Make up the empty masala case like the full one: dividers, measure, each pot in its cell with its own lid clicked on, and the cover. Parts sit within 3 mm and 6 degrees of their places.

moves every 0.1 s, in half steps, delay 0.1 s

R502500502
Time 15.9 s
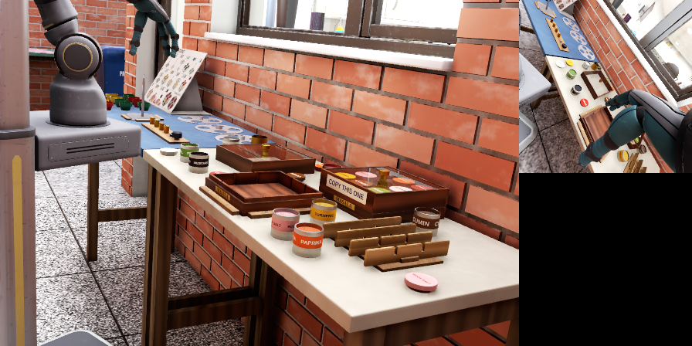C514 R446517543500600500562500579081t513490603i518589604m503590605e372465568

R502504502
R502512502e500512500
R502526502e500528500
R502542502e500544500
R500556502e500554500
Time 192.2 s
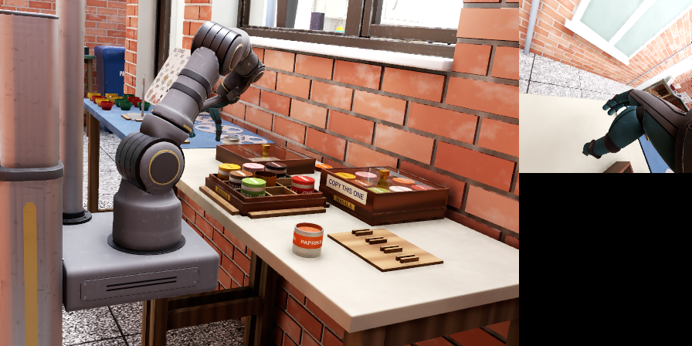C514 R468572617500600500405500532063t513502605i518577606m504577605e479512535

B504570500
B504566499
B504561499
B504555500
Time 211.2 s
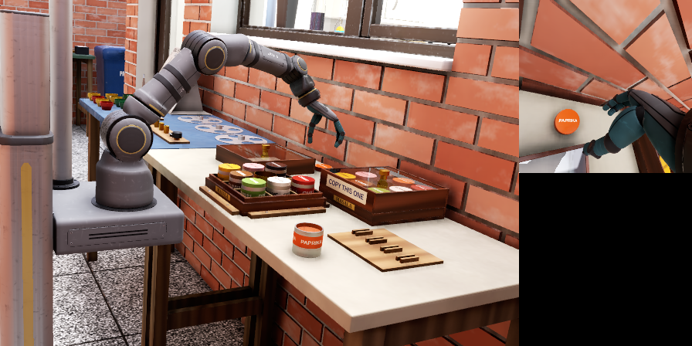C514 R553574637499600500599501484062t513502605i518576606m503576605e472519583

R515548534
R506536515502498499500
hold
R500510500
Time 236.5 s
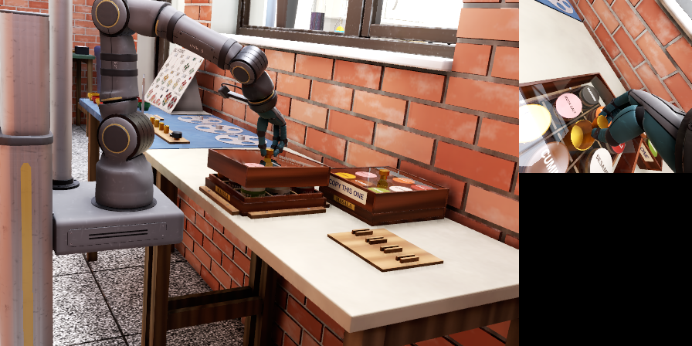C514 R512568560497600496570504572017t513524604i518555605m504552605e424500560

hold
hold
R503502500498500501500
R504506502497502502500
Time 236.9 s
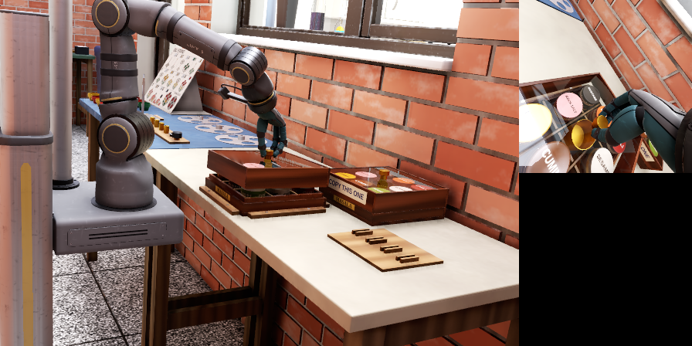C514 R512568560497600496570504572017t513524604i518555605m504552605e424500560

R506510501495502504500
R503510500
R502510499
R500508497
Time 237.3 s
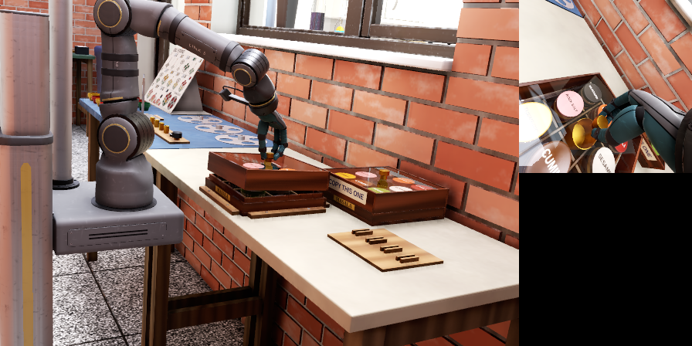C514 R512570560496600494570507571017t513524604i518555605m504552605e425500560

R499504496
R500502493
R498502491502500499500
R500502493
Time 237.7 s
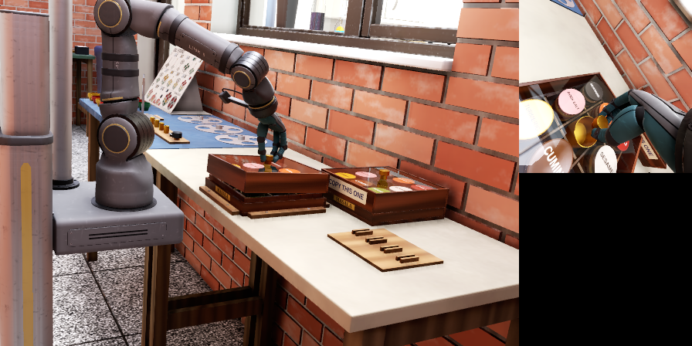C514 R512571559496600494570507571017t513524604i518555605m504552605e425500560

R500504493504500499500
R498504494506500498500
R498506494508500497500
R499506496508500497500
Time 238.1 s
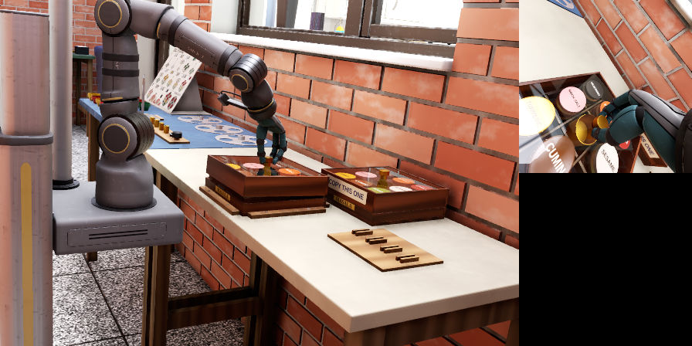C514 R512572558497600497570504571017t513524604i518555605m504552605e426500559

R500504497506500498500
hold
R502500499
hold
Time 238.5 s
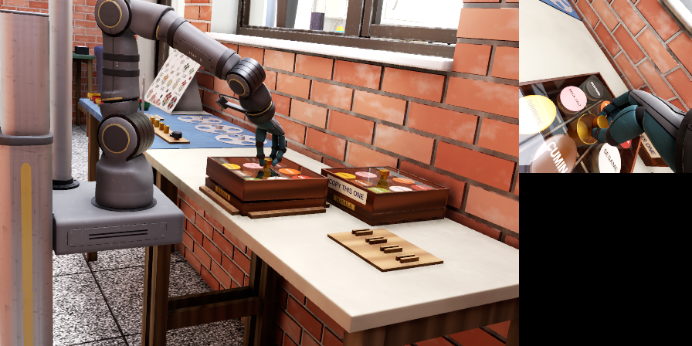C514 R512573558498600500570502571017t513524604i518555605m504552605e426499559

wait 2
R500500500502500499500
R500504500
R500506500503500500500
R501506502
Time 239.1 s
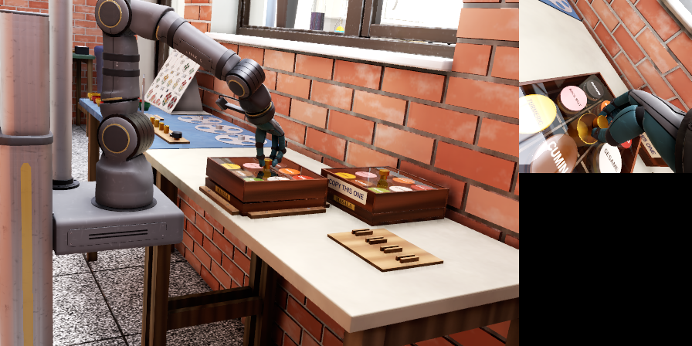C514 R512573558498600500570501571017t513524604i518555605m504552605e426499559

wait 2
R502502499t501511497i500493498m500497499
R502500499t500504499i500498499m500499499
Rt500499500i500501500m500501500
R503496500t500499500i500501500m500501500
R501486502t500498500i500502500m500502500
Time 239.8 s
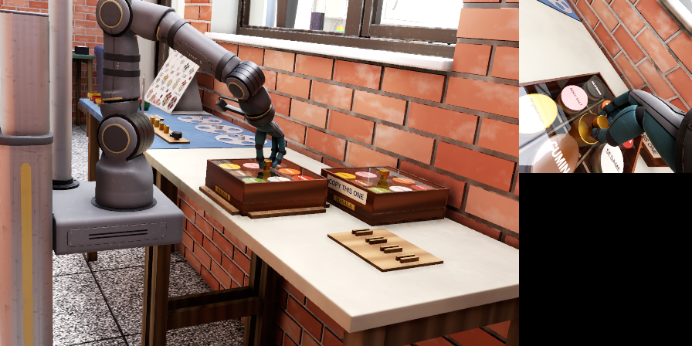C514 R512574558498600501570500571019t513523605i518556605m504553605e427499559

R501470502t500498500i500502500m500503500
R500440500t500494500i500505500m500507500
R500414500499500498500t500490500i500510500m500512500
R500398500t500491500m500511500
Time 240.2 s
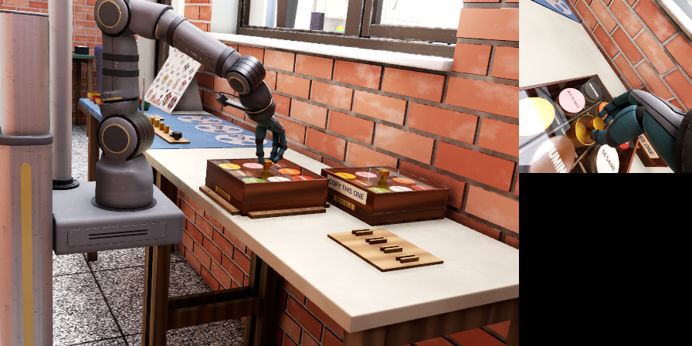C514 R512568558498600501570500571028t513519605i518560605m504558605e424500560

R500398500498500497500e480502513
R500418500
R502442499
R503468500
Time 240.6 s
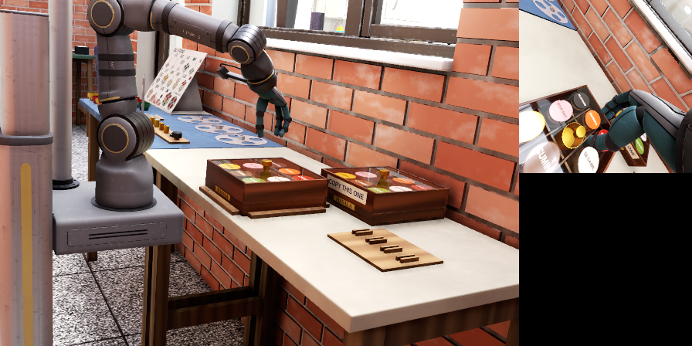C514 R511554558500600500570500571043t513512605i518567605m503567605e422500561

hold
hold
hold
R500500500
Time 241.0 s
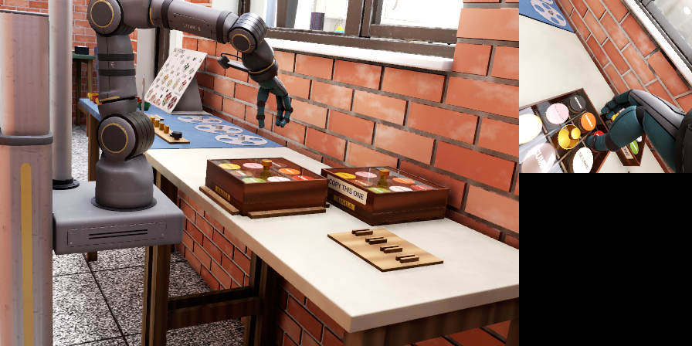C514 R512550558500600500570500571044t513511605i518568605m503568605e421500561

hold
hold
hold
hold
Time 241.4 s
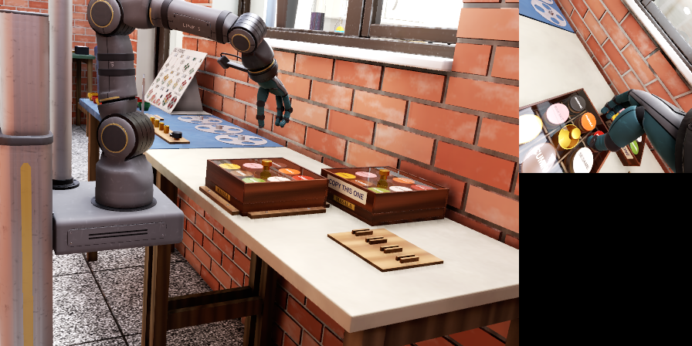C514 R511550558500600500570500571044t513511605i518568605m503568605e421500561

hold
hold
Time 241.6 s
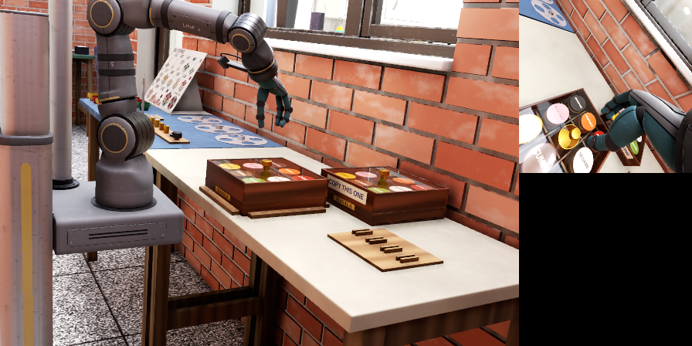C514 R511550558500600500570500571044t513511605i518568605m503568605e421500561

hold
hold
hold
hold
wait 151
done
